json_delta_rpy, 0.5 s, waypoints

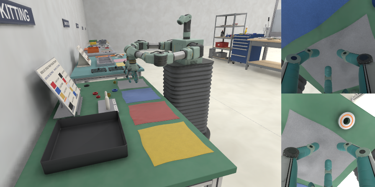R 545 -83 53, 0 0 -100, -100 5 0, 47, tips 0 -32 147, 27 16 146, -27 16 146. L 553 91 53, 0 0 -100, 100 -5 0, 47, tips 0 31 146, 27 -16 146, -27 -16 146. Base. Camera 818 1464 481, -21 -91 -37, -97 24 -5

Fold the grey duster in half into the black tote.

{"right": {"position": {"x": 0.1, "y": 2.5, "z": -13.7}, "rotation": {"roll": 0.0, "pitch": 0.1, "yaw": -0.1}, "grip": 0.34, "thumb": {"thumb_x": 0.0, "thumb_y": 0.0, "thumb_z": -0.3}, "index": {"index_x": 0.1, "index_y": 0.3, "index_z": 0.5}, "middle": {"middle_x": -0.2, "middle_y": 0.3, "middle_z": 0.5}}, "left": {"position": {"x": -0.1, "y": -2.7, "z": -14.0}, "rotation": {"roll": -0.1, "pitch": -0.1, "yaw": -0.1}, "thumb": {"thumb_x": 0.0, "thumb_y": 0.6, "thumb_z": -0.4}, "index": {"index_x": 0.5, "index_y": -0.1, "index_z": -0.1}, "middle": {"middle_x": -0.5, "middle_y": -0.1, "middle_z": -0.1}}}
